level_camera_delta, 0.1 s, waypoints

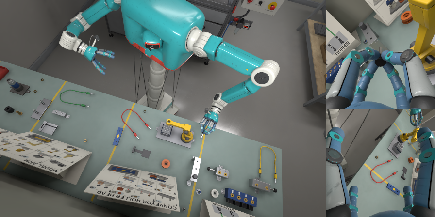R -247 758 636, 84 51 -17, -22 3 -98, 126, tips 0 -73 123, 72 0 123, 0 72 123, -72 0 123. L 320 909 293, -44 38 -81, -89 -15 42, 11, tips 0 11 121, 11 0 123, 0 -13 122, -13 0 122. Base. Camera 1080, 8 90 43, 100 -9 0

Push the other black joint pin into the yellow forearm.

R501500501500500500500 L467497567492483535489t500482487i469500477m500528480r530500478 B499500500
